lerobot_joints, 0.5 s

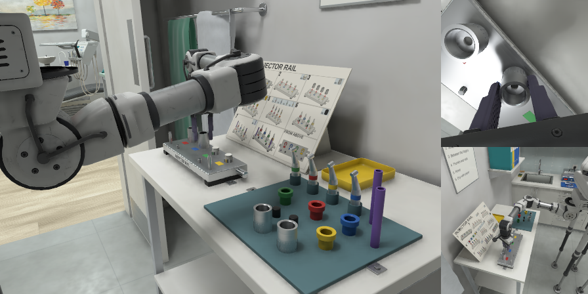R joints 11 99 -90 85 -81 91 21, 728 305 64, 0 0 -100, 80 -60 0, 35. Torso joints 610. Base. Camera 155 -544 370, 57 76 -32, 79 -61 -5
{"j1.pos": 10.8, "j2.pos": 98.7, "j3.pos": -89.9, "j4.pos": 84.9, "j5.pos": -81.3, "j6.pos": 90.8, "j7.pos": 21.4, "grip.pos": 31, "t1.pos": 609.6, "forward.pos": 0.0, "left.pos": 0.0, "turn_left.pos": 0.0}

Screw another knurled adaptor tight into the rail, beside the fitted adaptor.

{"j1.pos": 10.8, "j2.pos": 100.5, "j3.pos": -91.8, "j4.pos": 85.0, "j5.pos": -79.4, "j6.pos": 89.0, "j7.pos": 62.8, "grip.pos": 22, "t1.pos": 609.5, "forward.pos": -0.1, "left.pos": -0.1, "turn_left.pos": 0.0}
